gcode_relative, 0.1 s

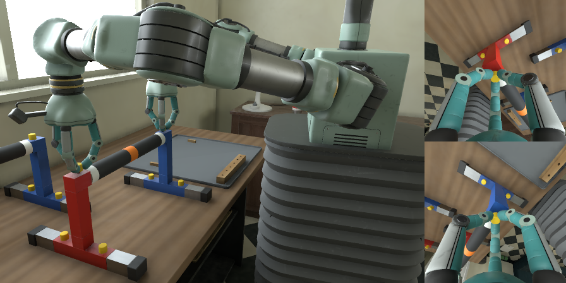R 522 12 1021, -1 3 -100, -99 15 1, 10, tips 0 -12 144, 11 7 145, -12 7 145. L 569 346 1022, 0 0 -100, 99 -14 0, 10, tips 0 12 145, 11 -6 145, -12 -7 145. Base. Camera 147 863 1280, 24 -92 -32, -97 -26 2

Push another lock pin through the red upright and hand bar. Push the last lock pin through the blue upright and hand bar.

T1 G91 G1 X0.6 Y0.7 Z-0.6 A0.0 B0.3 C0.0 S30.3
T2 G91 G1 X0.0 Y0.0 Z0.0 A0.0 B0.0 C0.0 S30.2
